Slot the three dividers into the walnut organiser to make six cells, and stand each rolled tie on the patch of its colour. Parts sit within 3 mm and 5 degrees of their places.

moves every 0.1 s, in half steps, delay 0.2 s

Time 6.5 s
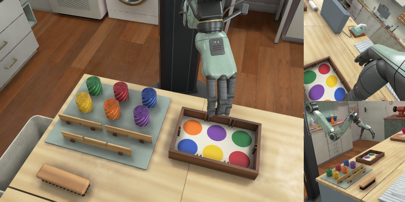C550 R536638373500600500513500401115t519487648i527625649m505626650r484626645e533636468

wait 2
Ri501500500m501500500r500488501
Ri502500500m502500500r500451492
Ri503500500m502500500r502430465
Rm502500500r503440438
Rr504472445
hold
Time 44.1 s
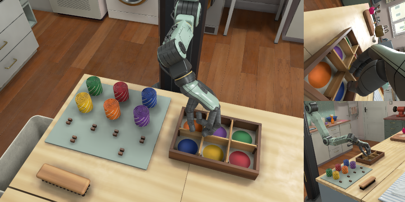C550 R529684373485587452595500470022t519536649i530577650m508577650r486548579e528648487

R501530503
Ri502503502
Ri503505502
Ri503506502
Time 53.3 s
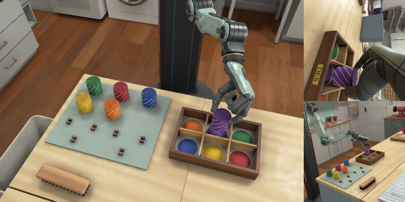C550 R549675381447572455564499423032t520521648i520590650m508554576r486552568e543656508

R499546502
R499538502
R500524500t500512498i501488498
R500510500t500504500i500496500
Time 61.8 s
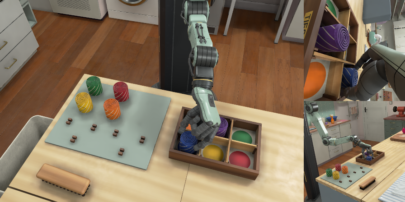C550 R522686367444574462556500417038t519517649i519594650m508554575r486551567e537653496

R497464501t500495500i500507500m500498509r500500508
R482448509500502500500m500500507r500499506
R465442519500504500500m500500505r500498505
R441454532500508500500
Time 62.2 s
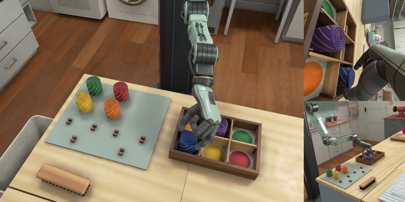C550 R522682367444574462556500417042t520514649i519598650m508552584r486550574e537653496

R421474545500510500500r500500502
R412490551501512503500m500500501
R409496552501512503500
R408500549499512502500
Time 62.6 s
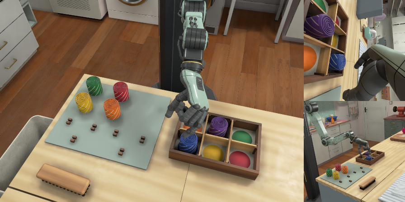C550 R509673374443574465552499414047t520511649i519602650m508552589r486548579e534654499

R407502551499512502500
R407500551501512503500
R407500551501514503500
R408500549501514503500
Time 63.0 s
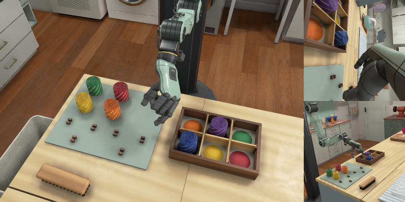C550 R488672385439573470544499410047t520511649i519602650m508552589r486549580e531655506

R412502549501512503500
R420506546499510502500
R430510540499510502500
R449516529
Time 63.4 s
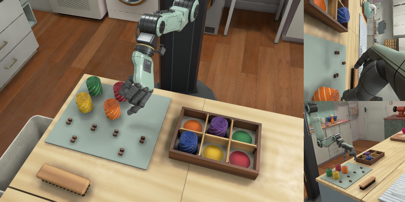C550 R468672397436573476535500406047t520511649i519602650m508552589r486549580e527656510

R468518516502504501500
R486512507
hold
hold
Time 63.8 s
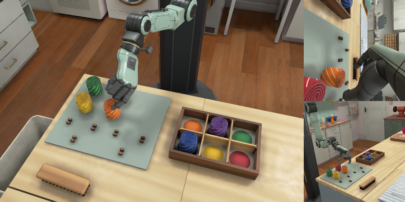C550 R456676404435572479531500405047t519511649i519602650m508552589r486549580e526656512

R500498500
hold
hold
R500512500
R499526502t500501500i500499500
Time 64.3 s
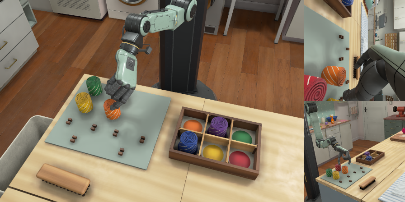C550 R455676404434572479530500405047t519511649i519602650m508552589r486549580e526656512

R499534502t500504500i500496500
R500534500
R502534501499500502500t500504500i500495500
R502526501t500504500i500495500
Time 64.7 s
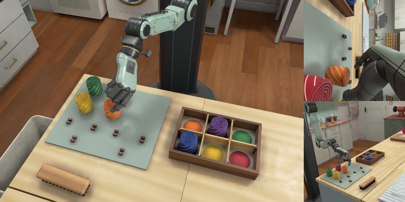C550 R455681404434572479530500405046t520512649i519600650m508552589r486549580e526657513

R500514500t500504500i500495500
R500504500t500504500i500495500
Rt500504500i500495500
Rt500504500i500495500
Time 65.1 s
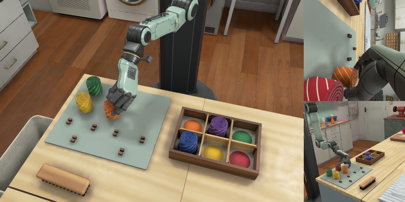C550 R455686404433572479530500405037t520517649i519594650m508552589r486549580e527657514

Rt500499500i500499500
Rt500505499i501494499m500500499r500500499
Rt501511498i502488498m500500496r500500496
Rt501516497i502485497
R500496500m500500496r500500496
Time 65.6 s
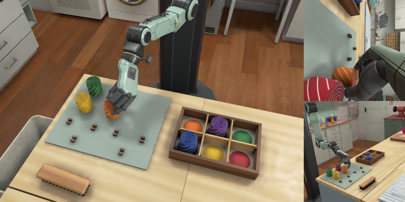C550 R455686404434572479530500405034t519519649i519590650m508552589r486549580e527657514

R500484500t501516498i502484498m500500496r500500497
R501468498m500500496r500500497
R508450497m500500496r500501497
R521436497500498500500i501485497m500500496r500501497
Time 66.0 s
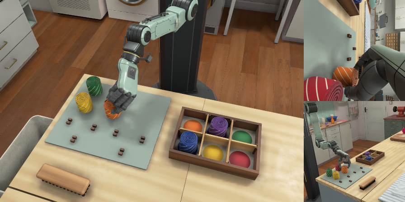C550 R455685404434572479530500405031t520520648i520589650m508552584r486549575e527657514

R546442491500496500500
R569460484500494500500m500500497r500501497
R584476482500492500500
R592488479500492500500m500501498r500501497
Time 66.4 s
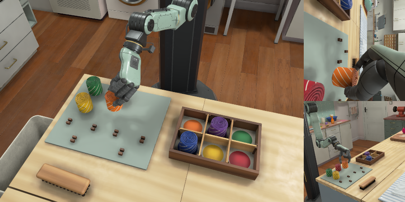C550 R461673403434572477532500405032t520520649i519589650m508553579r486550571e527657513

R594496478500492500500
R594498478501492498500
R596500479501490498500
R596500479500490500500
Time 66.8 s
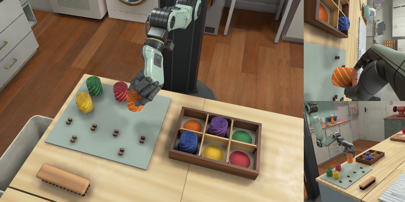C550 R481669398435571474537500407032t520520649i519589650m508553577r486551568e532657514

R595502481500492500500
R594500480500492500500
R590502478500490500500
R585506478501490498500
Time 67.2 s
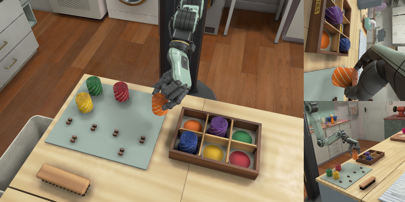C550 R502669394437571470543500410032t520520649i519589650m508553577r486551567e536658515

R577512481499492497500
R567516485498494499500
R545522493500496500500
R524522496
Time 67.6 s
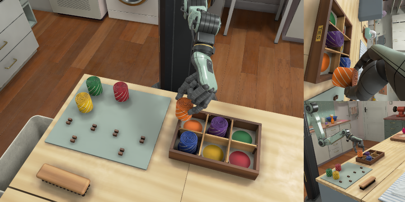C550 R521671389439572466549500413032t520520649i519589650m508553577r486551567e539657513

R510516498501498498500
hold
hold
hold
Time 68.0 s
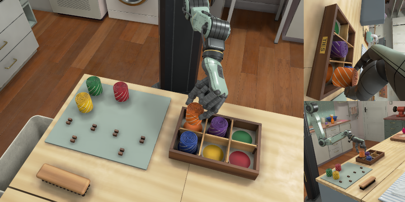C550 R528675387440572465550501414032t520520649i519589650m508553577r486551567e540657513

R500512500
R501526498
R501540498
R502546501
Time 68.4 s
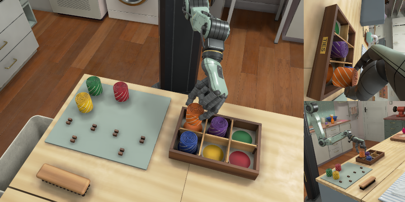C550 R528676387440572465551500414032t520520649i519589650m508553577r486551567e540657513

R502538501
R500524500t501513498i502489498r500501500
Rt500504500i500496500r500501500
Rt500499500i500501500r500499500
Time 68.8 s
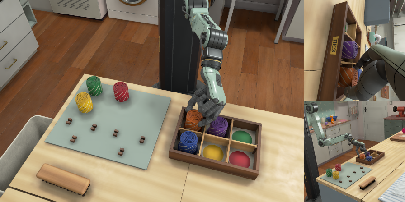C550 R529685387440572465551501414032t520520649i519589650m508553577r486551567e540658515

Rr500499500
Rt500499500
Ri500501500
Rt500497500i500503500
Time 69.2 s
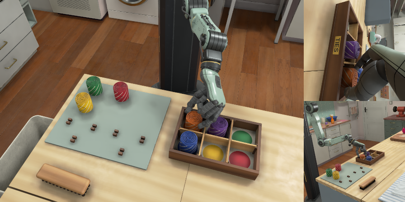C550 R529686387440572465551500414035t520518649i519591650m508553577r486551567e540658516

Rt500497500i500504500
Rm500500501r500500501
R500496500t500499500i500502500m500499506r500499506
R500482500t500497500i500505500m500498509
R497466501t500495500i500507500m500499509r500499507
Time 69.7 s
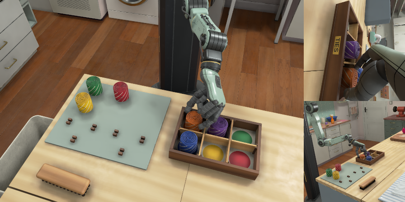C550 R528686387440572465551500414040t519515649i519594650m508553577r486551568e540658516

R484448510500502500500t500496500m500500506r500499506
R464440520500504500500m500501504r500499505
R440454533500506500500r500499504
R421474545500508500500
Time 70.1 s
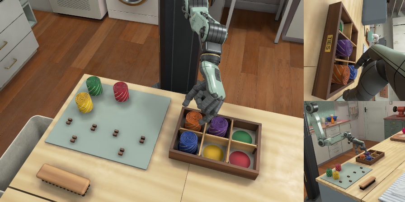C550 R526677389440572465550500413046t520511649i519601650m508552587r486549577e540658515

R412490551500508500500r500500501
R409496552500510500500
R407500551502510501500
R406500553501510503500
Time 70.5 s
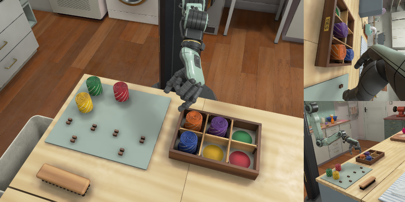C550 R508672399438572468545500411047t520511649i519601650m508553589r486548580e538659521

R406500553499510502500
R409500552500510500500
R410500550500510500500
R412502549502510501500
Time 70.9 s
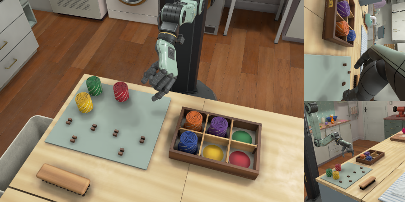C550 R487672411437572472539499408047t519511649i519601650m508553589r486548580e537659527

R419506546501510503500
R429510542501508503500
R448516531502506501500
R467518518500506500500
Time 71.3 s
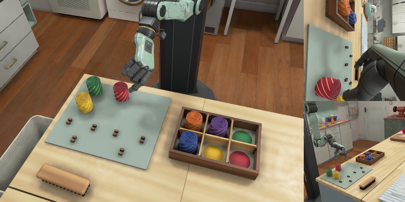C550 R468673422435572477533499406047t519511649i519601650m508553589r486548580e537659529

R485512508
hold
hold
hold
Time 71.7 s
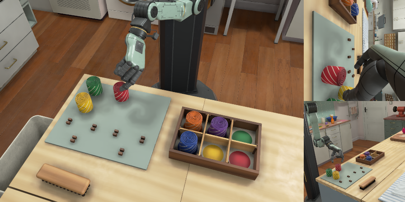C550 R462676426434572479530499405047t519511649i519601650m508553589r486548580e537659530

R501512498
R499526497t500502500i500498500
R500534500t500505500i500495500
R500536500
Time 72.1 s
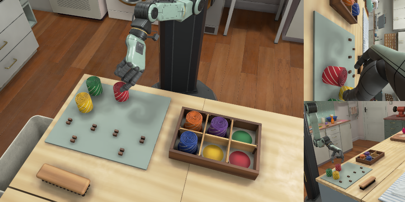C550 R462678425434572479530500405047t519511649i519601650m508553589r486548580e537659530

R500532500t500505500i500495500
R500526500t500504500i500495500
R500514500t500504500i500495500
R502504501502500501500t500504500i500495500
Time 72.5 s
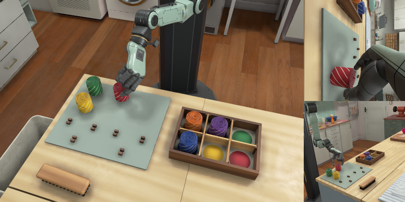C550 R462685425434572479530500405039t520516649i519595650m508553589r486548580e538659531

Rt500504500i500495500
Rt500499500i500499500
Rt500505499i501495499r500500499
Rt501511498i502489498m500500496r500500497
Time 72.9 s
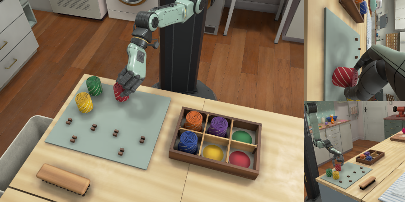C550 R462686425434572479530501405034t519519649i519591650m508553589r486548580e539659532

Rt501516498i502485498r500500496
Rm500500496
R500496500t501516498i502485498m500500496r500500497
R500482500m500500496r500500497
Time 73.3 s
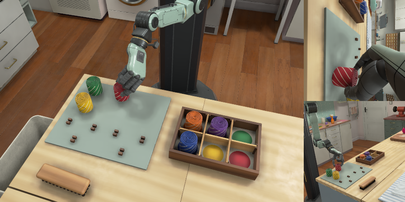C550 R462686425434572479530500405032t520520649i520589650m508553585r486548576e539659532

R501464498m500500496r500500497
R504442495m500500496r500501497
R513424491500498500500i501485497r500501497
R533426476500496500500m500500497r500501497
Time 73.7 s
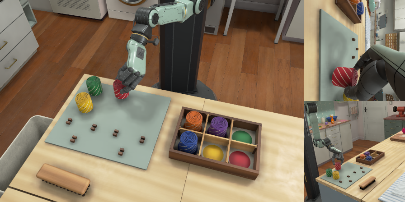C550 R462681425434572479530500405032t520520649i520589650m508553581r486548573e538659531

R556440460500494500500
R572460450500492500500m500501498r500501498
R580480443500492500500
R585492438500490500500
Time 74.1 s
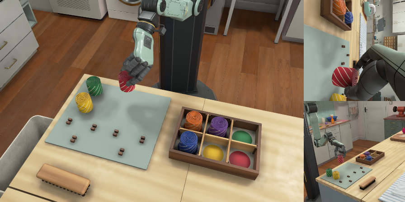C550 R472666419434572477534500406032t520520649i519589650m508553577r486550570e535659526

R589498438500490500500r500502499
R588500440501490498500
R586498439499488497500
R586500439498488499500
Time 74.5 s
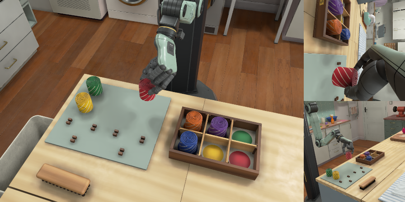C550 R491664405435572473540501408032t520520649i519589650m508554576r486551568e535659521

R588500440498490499500
R589500438500490500500
R587500437500488500500
R587500437499488497500
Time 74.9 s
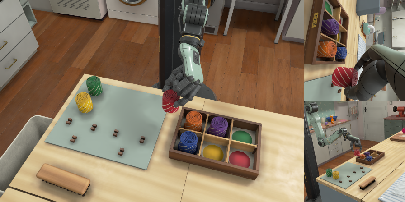C550 R511664391438572468546501411032t520520649i519589650m508554576r486552568e536657513

R586500439499490497500
R588498440498490499500
R588498440498488499500
R586500439500488500500
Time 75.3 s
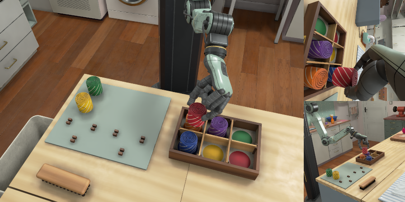C550 R531664377440572464553501415032t520520649i519589650m508554576r486552568e540654501

R584502440501490498500
R579506445499490497500
R573514448498490499500
R560526458498492499500
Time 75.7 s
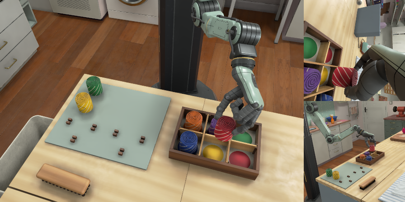C550 R550665363443572460559501419032t520520649i519589650m508554576r486552568e546650489

R547536467498494499500
R524540482
R507536494
R500522500501498498500
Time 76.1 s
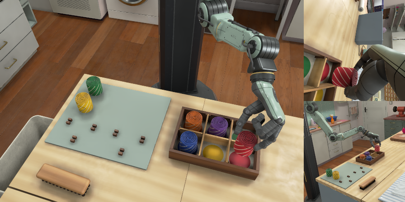C550 R563671354445571457563501422032t520520649i519589650m508554576r486552568e551645482

R497506501
hold
hold
R500514500
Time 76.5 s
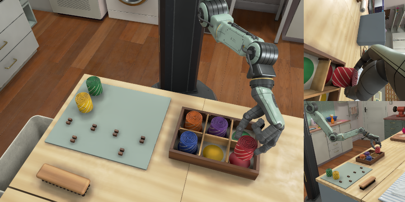C550 R563675354446572456564501423032t520520649i519589650m508554576r486552568e551645482

R498528499
R498540499
R499546497
R500540500
